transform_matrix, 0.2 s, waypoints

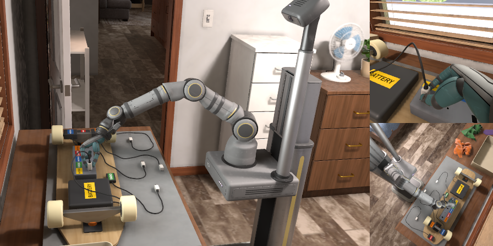R 681 82 83, 2 64 -77, 100 -1 2, 3, tips 15 28 104, 13 50 105, 5 38 53. Base. Camera 768 1495 842, -27 -88 -38, -96 26 8
matrix: -0.006 1.000 0.023 0.681 0.769 -0.010 0.639 0.082 0.639 0.021 -0.769 0.083; gripper: 0.003; thumb: 0.015 0.028 0.104; index: 0.013 0.050 0.105; middle: 0.005 0.038 0.053
base: 0.000 0.000 0.000

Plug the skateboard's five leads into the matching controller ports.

matrix: 0.002 1.000 0.026 0.680 0.876 -0.014 0.482 0.083 0.483 0.021 -0.876 0.079; gripper: 0.000; thumb: 0.014 0.040 0.101; index: 0.015 0.038 0.101
